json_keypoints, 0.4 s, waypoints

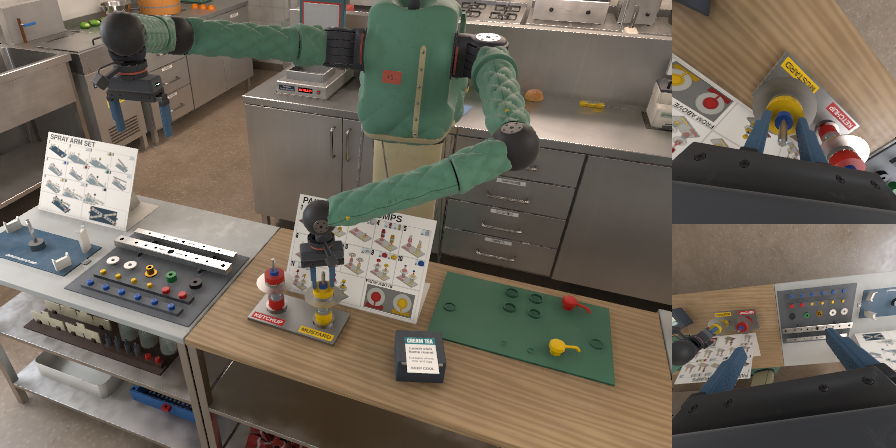R 863 -517 584, 0 0 -100, 0 -100 0, 110. L 798 -116 156, -1 2 -100, 34 -94 -2, 36. Base. Camera 1820 171 1044, -81 -20 -55, -24 97 0
{"right": {"points": [862.7, -517.1, 704.2, 862.5, -452.2, 584.1, 862.6, -582.2, 584.2]}, "left": {"points": [799.3, -118.2, 275.8, 807.9, -141.8, 155.2, 788.9, -89.5, 156.5]}, "base": [0.0, 0.0, 0.000]}

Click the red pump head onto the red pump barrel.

{"right": {"points": [863.2, -517.3, 703.7, 862.9, -452.6, 583.6, 863.0, -582.6, 583.8]}, "left": {"points": [798.6, -107.5, 332.6, 807.1, -132.2, 212.2, 787.7, -80.2, 213.0]}}
